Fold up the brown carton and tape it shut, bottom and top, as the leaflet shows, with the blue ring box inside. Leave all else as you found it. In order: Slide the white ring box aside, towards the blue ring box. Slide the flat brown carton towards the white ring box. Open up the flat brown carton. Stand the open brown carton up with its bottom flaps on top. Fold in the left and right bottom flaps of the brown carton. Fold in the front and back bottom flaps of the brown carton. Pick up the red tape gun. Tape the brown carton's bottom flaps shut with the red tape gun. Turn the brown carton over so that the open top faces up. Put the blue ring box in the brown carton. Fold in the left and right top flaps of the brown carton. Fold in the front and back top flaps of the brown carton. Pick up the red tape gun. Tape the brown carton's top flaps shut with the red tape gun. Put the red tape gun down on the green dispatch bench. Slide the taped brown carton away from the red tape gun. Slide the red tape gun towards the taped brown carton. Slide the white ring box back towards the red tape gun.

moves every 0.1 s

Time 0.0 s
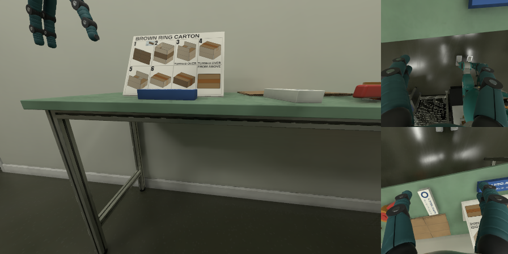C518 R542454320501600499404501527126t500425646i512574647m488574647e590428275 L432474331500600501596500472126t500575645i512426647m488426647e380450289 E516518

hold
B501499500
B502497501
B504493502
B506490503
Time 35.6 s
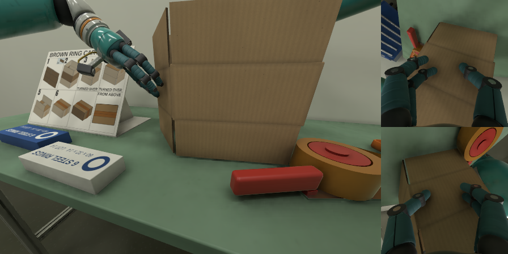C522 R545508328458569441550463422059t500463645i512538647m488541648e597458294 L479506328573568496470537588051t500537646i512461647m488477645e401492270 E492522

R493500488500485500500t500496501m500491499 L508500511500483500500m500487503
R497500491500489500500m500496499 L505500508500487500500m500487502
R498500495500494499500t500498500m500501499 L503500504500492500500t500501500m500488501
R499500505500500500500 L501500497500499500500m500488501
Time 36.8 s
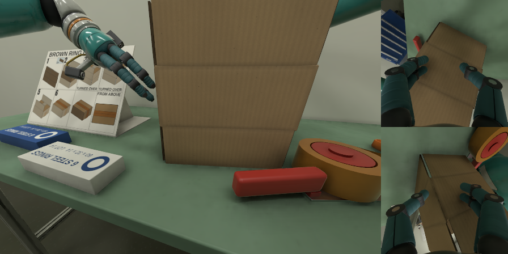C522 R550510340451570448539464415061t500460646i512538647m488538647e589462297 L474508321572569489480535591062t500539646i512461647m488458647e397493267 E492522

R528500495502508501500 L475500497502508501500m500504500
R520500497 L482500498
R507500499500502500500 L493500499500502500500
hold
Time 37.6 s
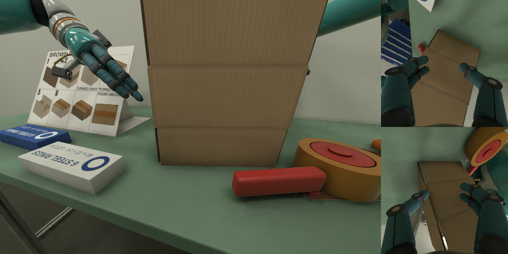C522 R556510338446570453533466412060t500460646i512538647m488538647e598461293 L469508320570570485487534593060t500539646i512461647m488462647e395492266 E492522

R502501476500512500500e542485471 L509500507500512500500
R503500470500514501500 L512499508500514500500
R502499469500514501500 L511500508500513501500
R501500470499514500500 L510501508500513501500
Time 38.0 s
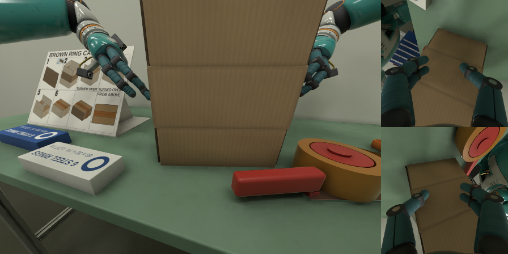C522 R556510327439570463517466407060t500461646i512538647m488538647e616455279 L472508323566570472504534594060t500539646i512461647m488462647e405489274 E492522

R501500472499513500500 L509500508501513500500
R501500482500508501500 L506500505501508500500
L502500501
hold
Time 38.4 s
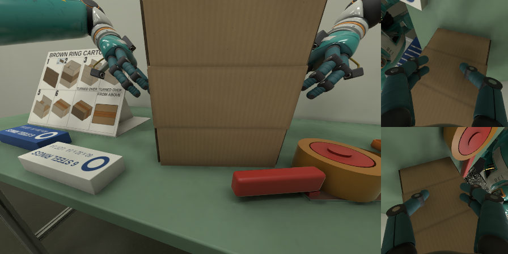C522 R557510320434570471505466406060t500461646i512538647m488538647e624452269 L475508325562570464515534593060t500539646i512461647m488462647e412486278 E492522

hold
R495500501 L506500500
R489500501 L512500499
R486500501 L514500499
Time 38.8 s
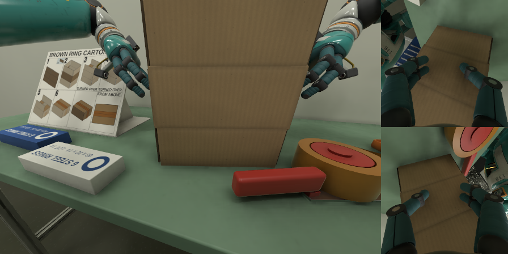C522 R553510320434570471505466406060t500461646i512538647m488538647e623452271 L478508325562570465515534593060t500539646i512461647m488462647e413486278 E492522

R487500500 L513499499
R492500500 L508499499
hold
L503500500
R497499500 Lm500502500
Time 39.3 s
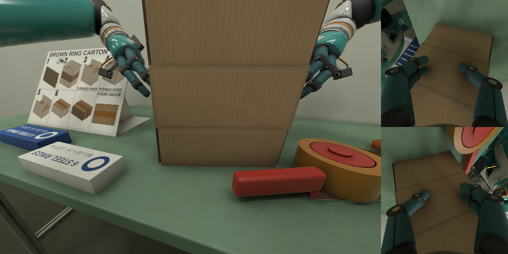C522 R552510320435570471506466406060t500461646i512538647m488538646e622453272 L480508325562570464516534593061t500539646i512461647m488460646e415486279 E492522

R496498501 L503499500
R493494503500499500500 L506494499500498500500m500503500
R490489507500497500500 L507490498500496500500
R487491515500493500500 L506491496500492499500t500501500
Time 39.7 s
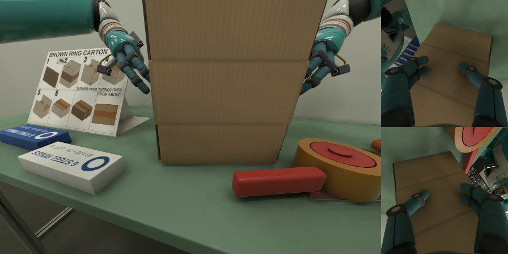C522 R551508322436570469507466406060t500461646i512538647m488538646e621452273 L480506324562571465513534593061t500538645i512461647m488460646e414485279 E492522

R484496522500489501500m500499501 L504497495500488499500m500504501
R482499524500487501500 L503500495500486499500m500505501
R482500523500488501500m500499502 L504501495500486499500t500502500m500506501e483514488
R484504516500491501500t500501500 L505505496500489499500
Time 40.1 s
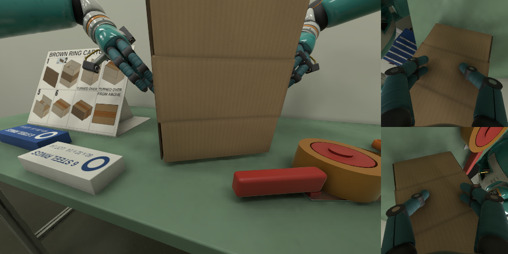C522 R549507332442570459523465409060t500461645i512538647m488538646e608456286 L478505322567570476498534594060t500538645i512461647m488459646e406489274 E492522

R489509508500495501500 L504510497500493499500t500503500m500507501
R509507506501498501500 L488507496
R527503506 L472503493m500507501
R526501505 L474501494t500500501m500501500
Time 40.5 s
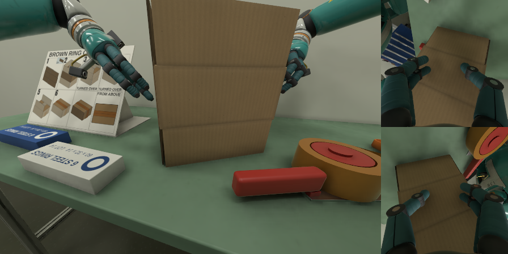C522 R553510335444570456528466410059t500461645i512538647m488538648e604459289 L472508320569570480493534594060t500540645i512461647m488465647e399492269 E492522

R510500502m500500499 Lt500499500m500497500
hold
L500500501m500497500
R500496500501499500500t500496500i500504500m500504500e499494500 L500499500t500496500i500504500m500505500
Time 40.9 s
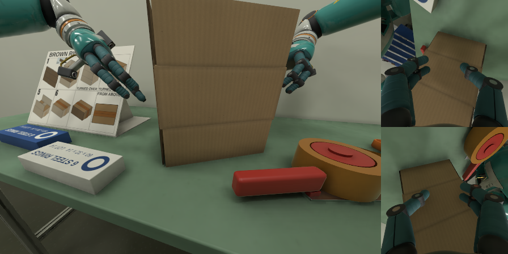C522 R556510336444570456528466410059t500461645i512538647m488537647e605459289 L469508320569570481492534594060t500539645i512461647m488463647e397492268 E492522

R503477498509492501500t500488500i500512500m500513500 L499493497502499500500t500495500i500505500m500505500
R506456497517484502500t500480500i500520500m500520500 L497486495504499500500t500495500i500505500m500505500
R507446496520480502500t500473500i500525500m500525500 L496483494504499501500t500495500i500505500m500505500
R507446496520480502500t500475500i500522500m500522500 L497484495504498501500t500495500i500505500m500505500
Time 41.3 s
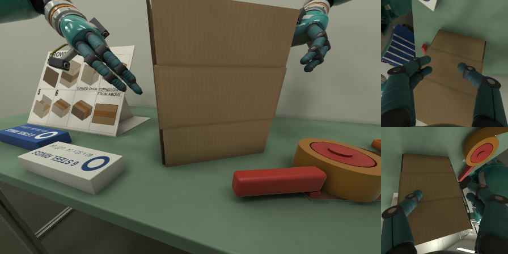C522 R558497335449576460543482411088t500447646i512552647m488552647e607450286 L469504319569571484491530595051t500535645i512466647m488468647e395490267 E492522

R506447497520480502500i500515500m500515500 L498484495504498500500t500495500i500505500m500506500
R504450497520480502500t500492499i500510499m500510499 L498484495504499500500t500495500i500505500m500506500
R497459499520480502500t500497499 L498485495504499501500t500495500i500505500m500506500
R489470501521479503500t500499500e498484495 L498485496504499501500t500495500i500505500m500506500
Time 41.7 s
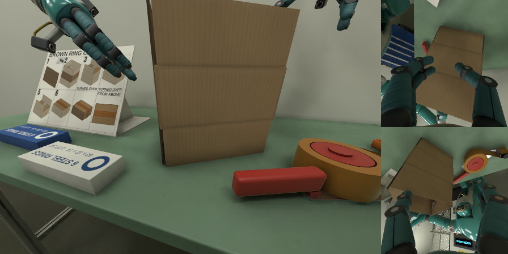C522 R559473335457586473571513431126t500425646i512574647m488573647e608441283 L468496316568573491488523597037t500528645i512472647m488475647e391487265 E492522

R483481502522478503500 L498486496504499500500t500495500i500505500m500506500
R480486503522478503500 L498485495504499500500t500495500i500505500m500506500
R478490504523478502500 L499485495505498501500t500495500i500505500m500506500
R476492505523478503500 L500482496506498501500t500495500i500505500m500506500
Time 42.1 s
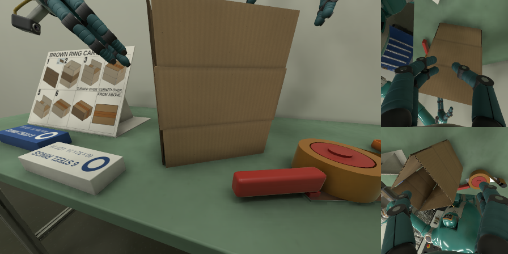C522 R551466337461591489588534467126t500425646i512574646m488574647e607438281 L467490314568574498486516598025t500522645i512478647m488482647e389484263 E492522

R476493505523478503500 L500482496507498501500t500495500i500505500m500506500e495494498
R476493505523478503500 L501482495508498501500t500495500i500505500m500506500e495495497
R476493505523479503500 L501481495509497501500t500495500i500505500m500506500
R477493504521480503500 L501481496508497501500t500495500i500505500m500506500
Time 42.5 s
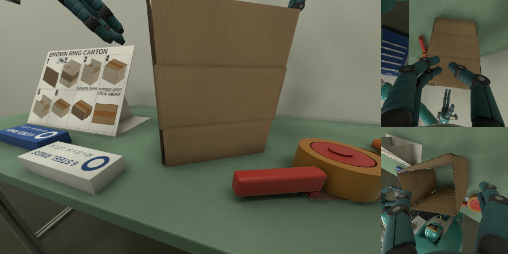C522 R541463339458590505591542506126t500425646i512574646m488574647e608438281 L467482313567574507483506598014t500517645i512483647m488488647e386480262 E492522

R486497502513487502500 L500490497504499501500t500495500i500505500m500506500
Lt500495500i500506500m500505500
Lt500495500i500506500m500504499
R500500500 Lt500495500i500506500
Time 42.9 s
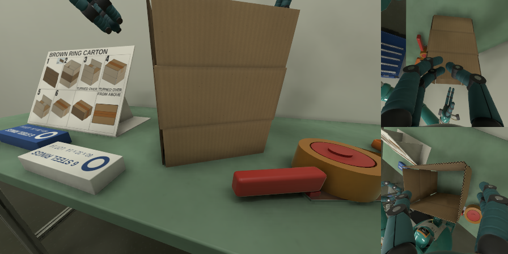C522 R536462340454588512587541527126t500425646i512574646m488574647e608438281 L467479312566574513481500598001t500510645i512490647m488495647e386479261 E492522

Lt500495500i500506500
Rt500496497i500505498m500505498 Lt500498499i500502499m500502499
Rt500486492i500514493m500514493 Lt500497499i500503499m500503499
Rt500478485i500523487m500523487 Li500502499
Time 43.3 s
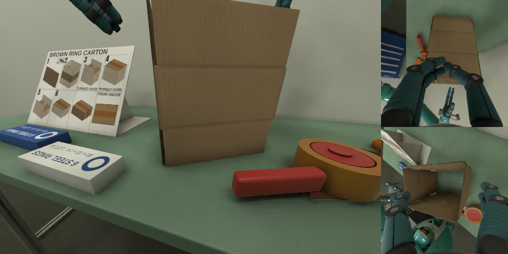C522 R536462340454588512587542527126t500420643i512579644m488579645e608438281 L467479312566574513481500598000t500507645i512495646m488496646e386479261 E492522

Rt500478483i500523484m500523484
Rt500485487 Lt500498499
hold
hold
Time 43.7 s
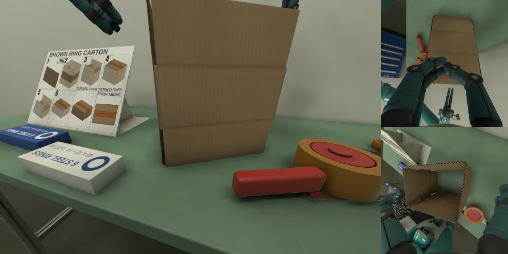C522 R536462340454588512587542527126t500399627i512600630m488600631e608438281 L467479312566574513481500598000t500506645i512495646m488497646e386479261 E492522

hold
R497511502500499500500t500504503i500495503m500495503 L508500502501498500500t500495498i500503499m500504499
R494522505500498500500t500512510i500487508m500487508 L515500503t500486492i500511494m500512494
R494526506500497500500t500512510i500487508m500487508e499507504 L518500503500498500500t500475484i500519489m500520488
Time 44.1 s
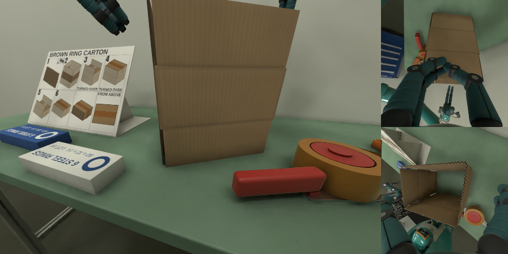C522 R535466341454588511587542528126t500402629i512596633m488596633e608440282 L470479313565574514479499598000t500505644i512497646m488498646e387479263 E492522

R492524505t500512510i500488508m500488508 L519500504499497500500t500472479i500522486m500524485
R482515500500499500500t500512509i500488508m500489508 L524499505t500474481
R473506495500499499500t500513509i500488508m500488508 L531500507500499501500t500476483i500520488m500521487
R471503494501500498500t500507504i500495503m500494503 L533503509500500502500t500479485i500518490m500518489
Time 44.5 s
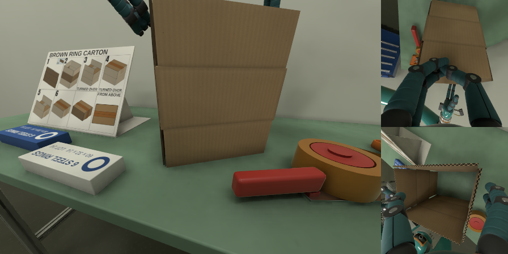C522 R527473341454588510586541530126t500417642i512581642m488582642e605442284 L481479315564575516476500597000t500499641i512501643m488503643e394477269 E492522

R473507494501501497500t500508503i500494502m500494502 L533507508500500503500
R475513494501502494500t500504501i500497501m500496501 L530514507499500503500
R477519495502502492500 L525520505499500503500
R480525497502502490500i500498501 L518523504499500503500
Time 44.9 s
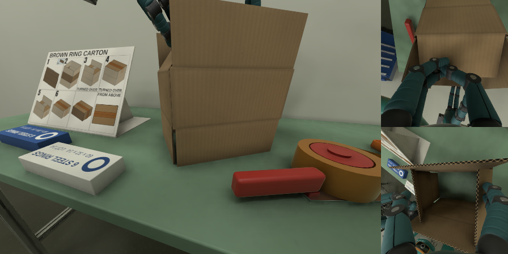C522 R517478339463592514590532529126t500424644i512579643m488582641e598441289 L494484318561578515477500597000t500499641i512501643m488505642e404477275 E492522

R483529499502503489500e479497510 L511523503499500504500
R486531499502504488500 L506520502
R490532500503504487500t500501501i500498501m500494503 L503518502500500503500t500479485i500515491
R494533502503504486500t500503501i500497501 L501514501
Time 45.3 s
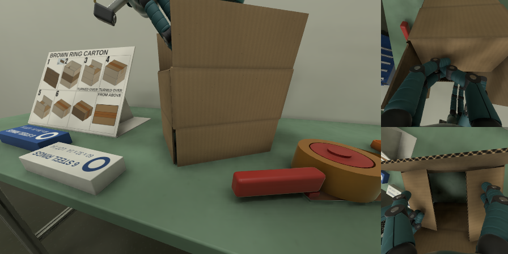C522 R511490338483597519596512526126t500424644i512577644m488579643e588439293 L498491319558580514477499597000t500498641i512503642m488505642e407479277 E492522

R497530502503503487500t500504502i500496502m500495503 L499505500
R499520502501502493500t500507503i500494503m500491505 L495486499
R501509501t500508503i500493503m500489505 L492464497501500500500
Rt500510503i500493503m500488505 L494471497502500500500
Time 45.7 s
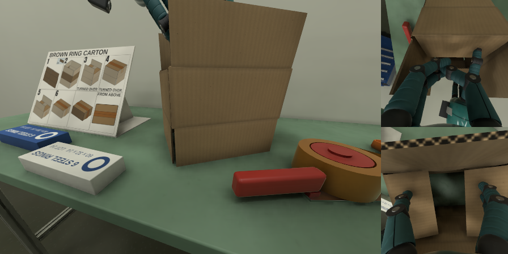C522 R510497339495597522597499524126t500427646i512571647m488579644e581440295 L496484318557581515477499597000t500498641i512504641m488505642e406475277 E492522

R502506500500501500500t500512504i500493503m500486506 L497490499
R502506501t500511504i500494503m500486506
Rt500508503i500497501m500489504
Rt500502501i500501500m500494502
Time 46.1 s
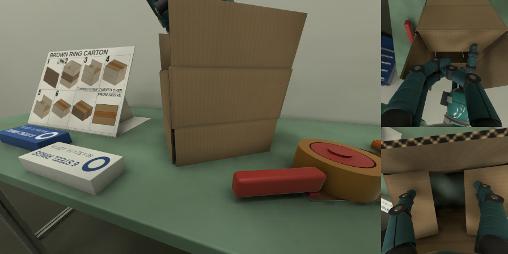C522 R510497339495597523597500523119t500432648i512565650m488572647e582440295 L495482318557581516477498597000t500498641i512504641m488505642e406473277 E492522

Rt500499500i500504499m500497501
R501506501t500496498i500507497m500501499 L498489499t500484488i500510494m500511493
R501509502t500483491i500519491m500515493 L494468496502500501500t500503499i500492502m500492501
R501510502501500500500t500470481i500530483m500528484 L494459489504500501500t500525504i500475504m500473504
